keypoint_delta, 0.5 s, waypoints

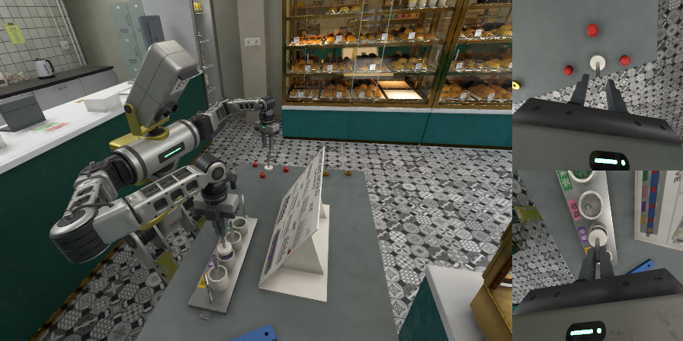R -130 524 536, 0 100 0, 97 0 -24, 9. L 26 549 1119, 0 100 0, -70 0 72, 32. Base. Camera 1529, -3 52 85, 100 6 0

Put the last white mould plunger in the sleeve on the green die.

R501505500509499498492499502 L500508501501500500501500500 B500500500
